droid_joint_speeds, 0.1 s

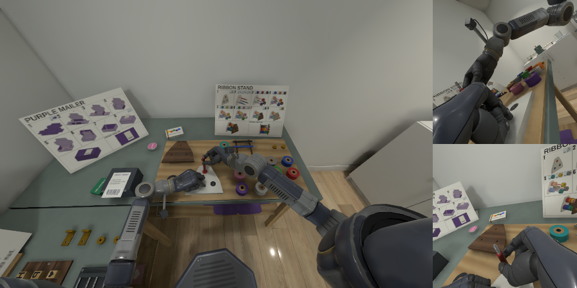R joints 61 38 -93 102 47 -36 58, 498 -17 113, 4 82 -57, 100 -6 -1, 0, tips 13 40 122, 15 59 126, 7 45 63, -10 43 56, -22 42 51. L joints 60 10 -68 84 87 -67 -87, 429 0 29, 17 -63 -76, -20 73 -65, 0, tips 21 -44 80, 21 -47 124, 6 -44 75, -10 -40 66, -23 -38 59. Torso joints 580. Base. Camera 109 -13 641, 67 -10 -73, -15 -99 0

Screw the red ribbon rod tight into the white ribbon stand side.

[0.03, 0.03, -0.03, -0.04, 0.07, 0.05, -0.05, 1.00, 0.000, 0.000, 0.000, -0.004, 0.009, 0.000, 0.000, 0.000, 0.000, 0.000, 0.000, 0.000, 0.000, 0.000, 0.000, -0.02, 0.01, 0.00, -0.01, 0.01, 0.01, 0.00, 1.00, 0.000, 0.000, 0.000, -0.008, -0.012, 0.004, 0.000, 0.000, 0.000, 0.000, 0.000, 0.000, 0.000, 0.000, 0.000, 0.000, 0.000, 0.000, 0.00]
